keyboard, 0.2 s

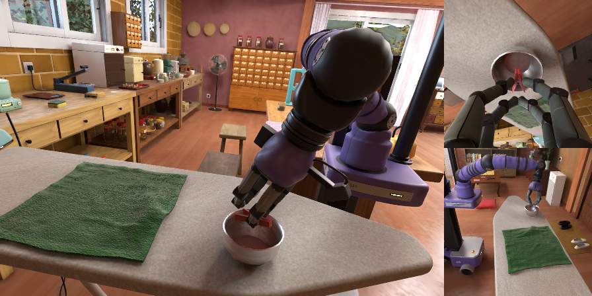R 69 233 338, -29 93 24, -63 0 -78, 11, tips 18 -13 147, 18 15 147, -18 6 146, -18 -6 146. Camera 1201, 3 36 93, 100 -8 0

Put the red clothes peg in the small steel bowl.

> f4 x11
